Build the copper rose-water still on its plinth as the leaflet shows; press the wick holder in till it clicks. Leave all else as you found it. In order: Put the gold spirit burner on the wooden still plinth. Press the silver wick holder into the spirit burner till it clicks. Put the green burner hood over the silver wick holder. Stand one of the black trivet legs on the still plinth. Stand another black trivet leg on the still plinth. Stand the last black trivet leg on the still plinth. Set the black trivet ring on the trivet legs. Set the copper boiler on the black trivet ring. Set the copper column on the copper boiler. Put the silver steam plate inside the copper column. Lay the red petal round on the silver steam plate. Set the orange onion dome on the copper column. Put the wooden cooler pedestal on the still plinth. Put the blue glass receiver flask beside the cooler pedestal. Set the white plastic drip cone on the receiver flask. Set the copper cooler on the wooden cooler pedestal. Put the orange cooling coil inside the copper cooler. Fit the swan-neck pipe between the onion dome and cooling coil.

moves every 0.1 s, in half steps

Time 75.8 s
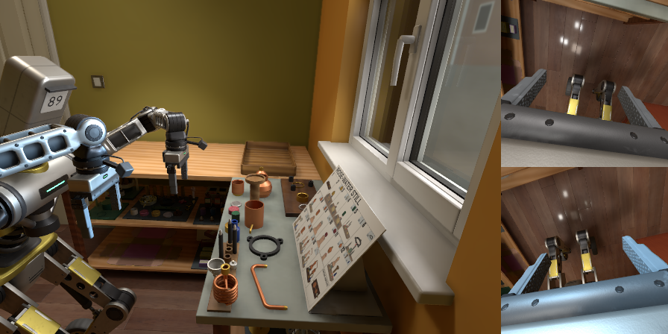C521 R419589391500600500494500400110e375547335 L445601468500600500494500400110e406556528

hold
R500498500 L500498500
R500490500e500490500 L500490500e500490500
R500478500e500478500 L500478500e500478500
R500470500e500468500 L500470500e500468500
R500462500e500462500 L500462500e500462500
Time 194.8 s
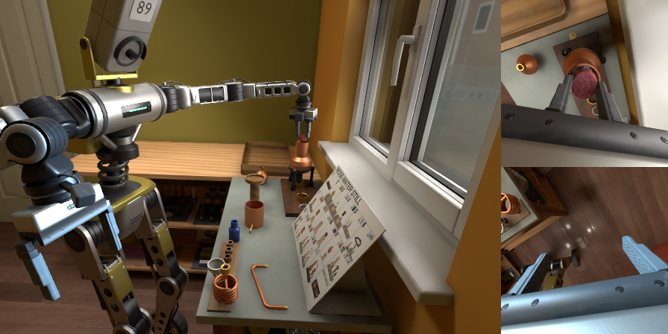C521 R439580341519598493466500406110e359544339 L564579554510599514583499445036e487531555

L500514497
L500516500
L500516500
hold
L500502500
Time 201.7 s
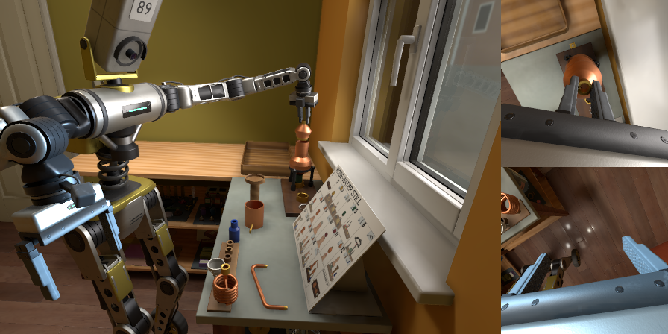C521 R439580341519598493466500406110e359544339 L564562555515597521584500445020e488528554

L501502498
L501508498
L501512498
L500514500
L500516500
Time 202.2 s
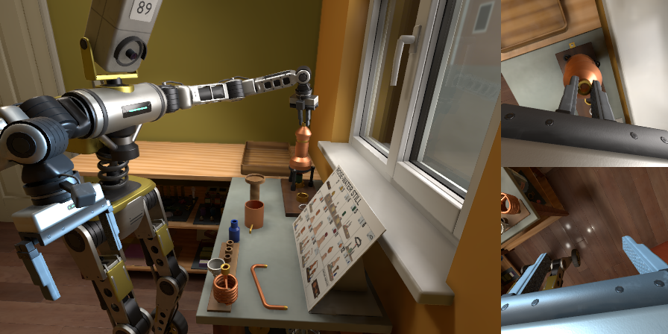C521 R439580341519598493466500406110e359544339 L565565554514597522584500445020e488529554

L500518500
L500520500
L500522500
L500522500
L500528500
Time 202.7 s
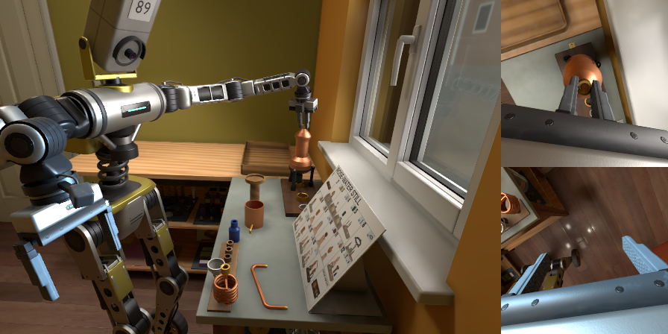C521 R438580341519598493466500406110e359544339 L564568554515596522584499445020e487531555

hold
hold
L502514501
L502504501499500502522e499492502
L502500501
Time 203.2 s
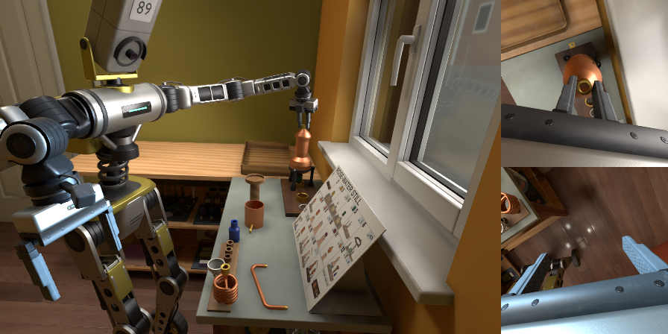C521 R439581341518598493466500406110e359544339 L565568554515596522583500445039e487530555

hold
hold
hold
hold
L486484489499500502500
L469472475
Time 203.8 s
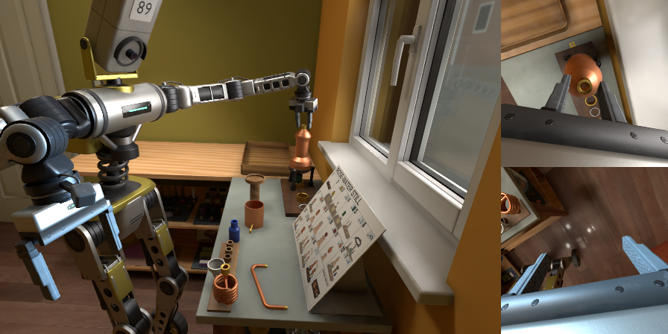C521 R439580341518598493466500406110e359544339 L564566553514597521584500445042e487529556

L448494457495500503500
L432528441492500506540
L426548436492500506540
L426554436492500506538
L426556436489500507500
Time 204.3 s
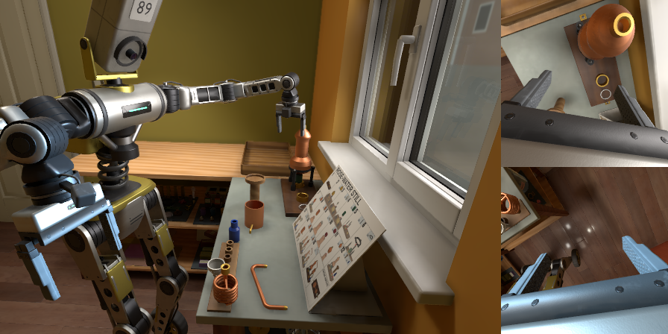C521 R439580341518598493466500406110e359544339 L546573538511598516583500445100e479533565

L426556436489500507500
L426556436491500508500
L426556436491500508500
L426558436491500508500
L427558437489500507500e492504506
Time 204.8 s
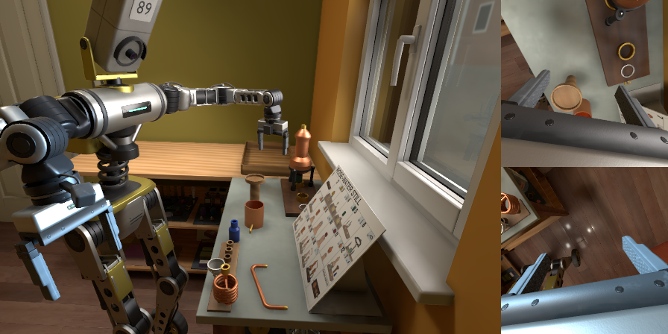C521 R439580341518598493466500406110e359544339 L526588521505600508583500445100e474537569

L429560442489500507500
L434560445492500506500
L450562457493500505500
L469556472495500503500
L485534487
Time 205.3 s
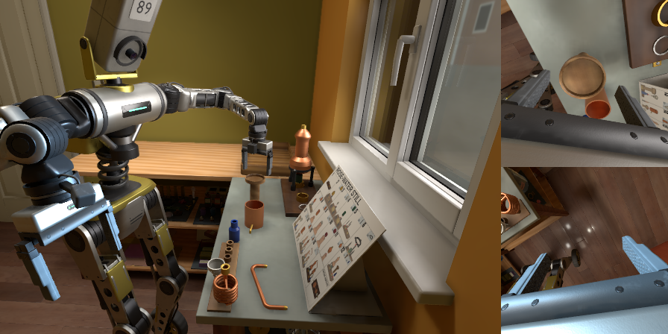C521 R439580341519598493466500406110e359544339 L511604508501600501584500445100e474540569

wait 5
L502500501
hold
hold
hold
L500516500
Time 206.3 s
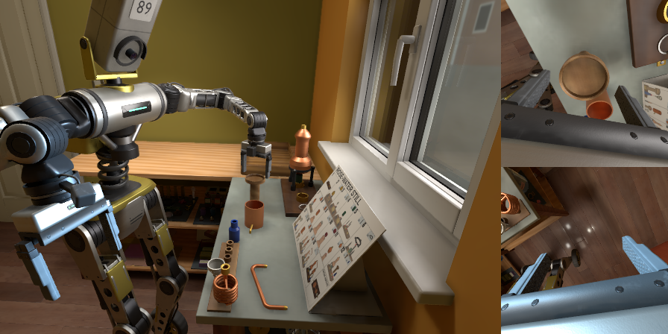C521 R439580341519598493466500406110e359544339 L511606508500600500583500445100e474540569

L500532500
L500536500
L498528499
L498516499
hold
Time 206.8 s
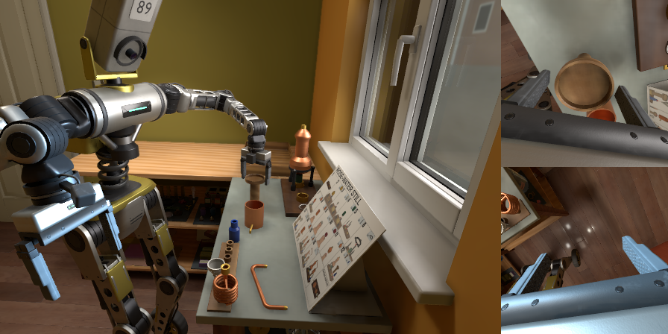C521 R439580341519598493466500406110e359544339 L511613507500600500583500445100e474543568

hold
L502500501500500500460
L502498501500500500460
L500498500500500500460
L500500500500500500490
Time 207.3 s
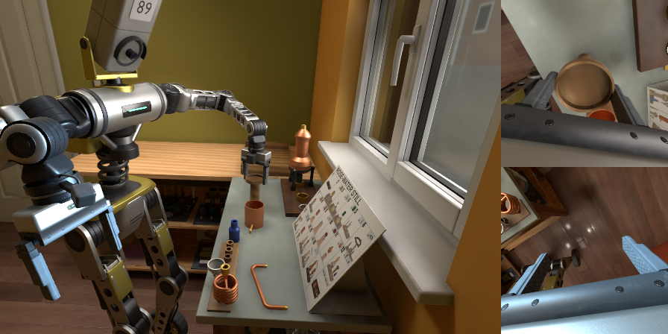C521 R439580341519598493466500406110e359544339 L511613507500600500583500445080e474543568

L500498500500500500490
L500498500500500500490
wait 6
L498498499
hold
hold
hold
L504478501
L513456503
L536444506
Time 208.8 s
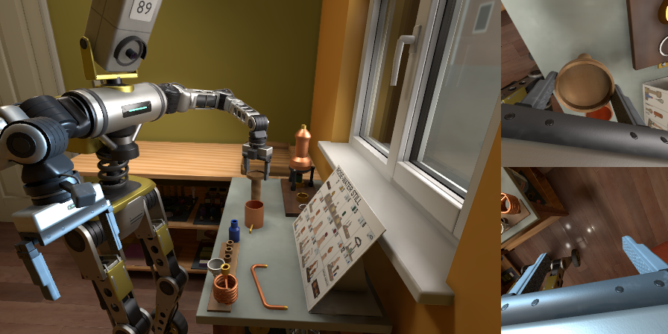C521 R439580341519598493466500406110e359544339 L513607508500600500583500445080e474542568

L560444508
L579454511
L589466514e531492471
L593476517e532494467
L594482518e535498461
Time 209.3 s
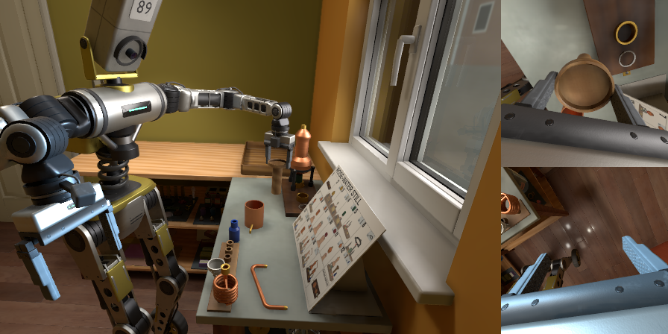C521 R439580341519598493466500406110e359543339 L536597512500600500583500445080e481540562

L595488516e538500454
L595490516e543500445
L591494515e542498439
L582502513
L556516510
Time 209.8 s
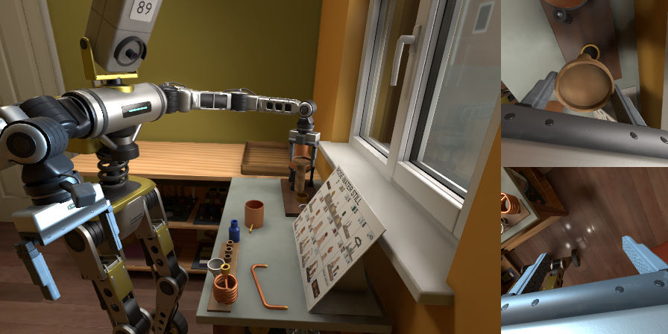C521 R439580341518598493466500406110e359544339 L559596516500600500583500445080e492540546

L532524505
L513518503
hold
L500500500
hold
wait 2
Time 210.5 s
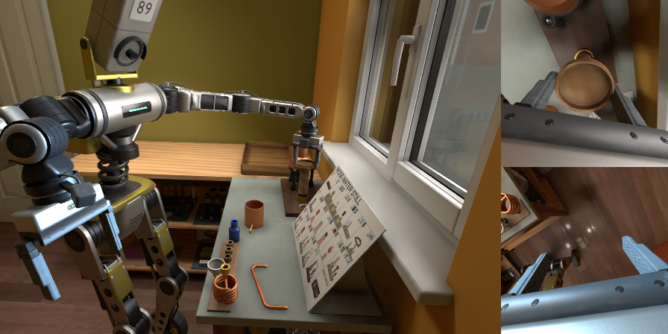C521 R439580341518598493466500406110e359544339 L562599517500600500583500445080e494541542

L500502500
L500506500
L500512500
L500514500
L500516500
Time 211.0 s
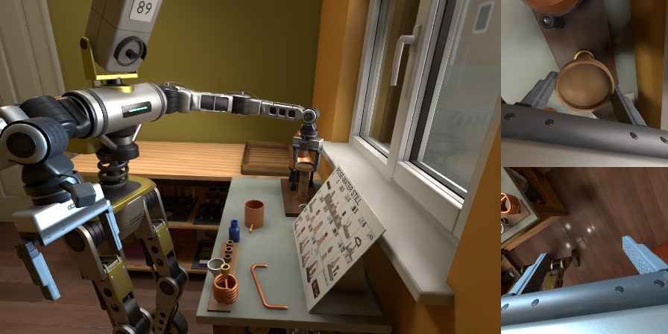C521 R439580341518598493466500406110e359544339 L562602517500600500583500445080e494542542

L500518500
L500518500
L500516500
L500516500
L500514500
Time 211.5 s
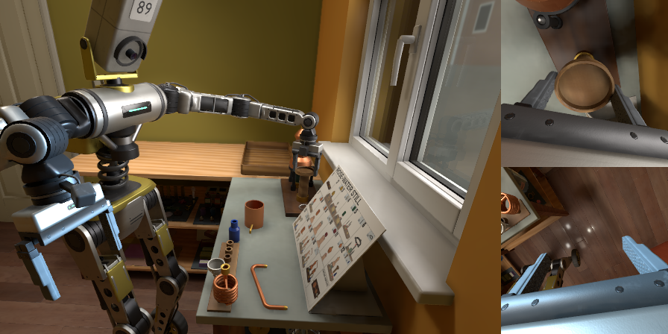C521 R439580341519598493466500406110e359544339 L562608517500600500583500445080e494544541

L500508500
hold
hold
L500502500500500500521
hold
hold
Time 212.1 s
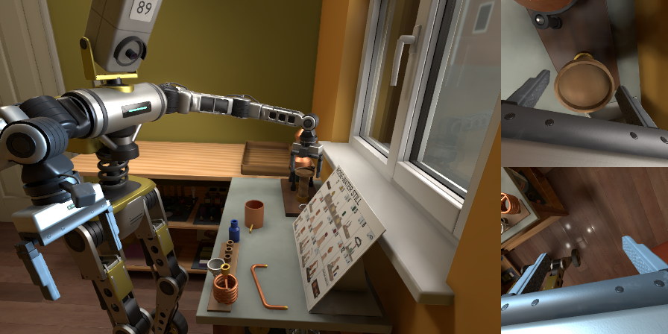C521 R439580341519598493466500406110e359544339 L562608517500600500584500445101e494545541

hold
hold
hold
hold
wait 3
L498470499
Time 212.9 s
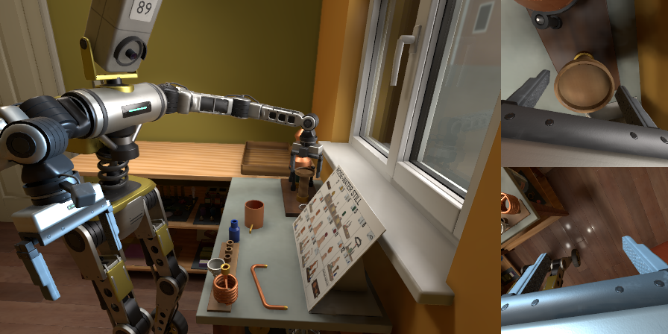C521 R439580341519598493466500406110e359544339 L562608517500600500583500445101e494545541

L494440495501502498500
L477426481503504497500
L460434464505506497460
L444460449505508497460e490480525
L433488437505508497460e493490518
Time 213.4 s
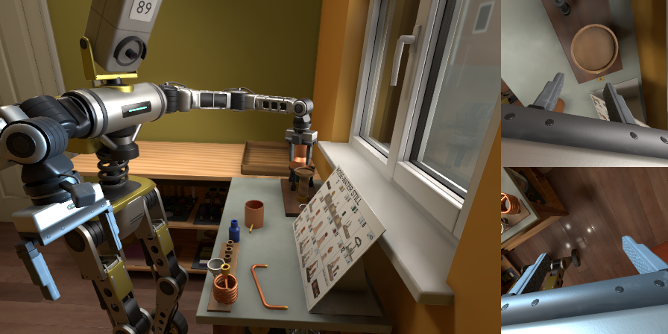C521 R439580341519598493466500406110e359544339 L552593508504600504580499440061e492539547

L428508433505506497483e494504511
L427520435505506497500e499508502
L428526433505508497500
L428530433505508497500
L430530434505506497500
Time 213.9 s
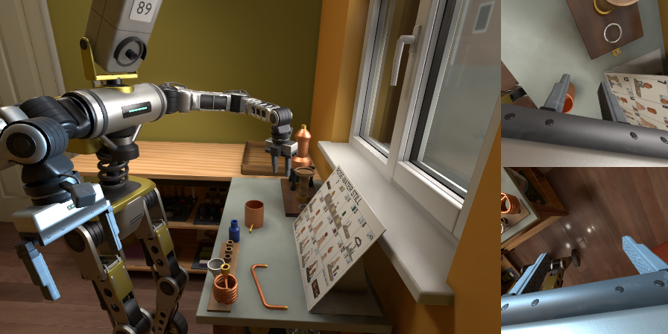C521 R439580341518598493466500406110e359544339 L533599489508599509576500435044e492541547

L430530437505506497500
L430528434505508497500
L430528434504508495500
L430528434504508495500e517516452
L430530434505508497500e517516444
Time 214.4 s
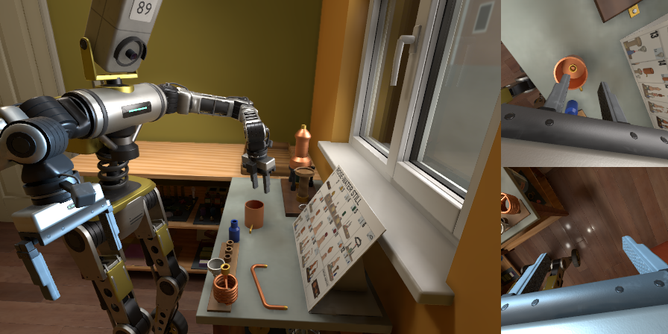C521 R439580341519598493466500406110e359544339 L514607471513598514572500430044e496546537

L433528434504506495500e515522435
L431532436504506495500e512526429
L433536437505508497500e508526424
L437538441504508495500
L453542456503504497500
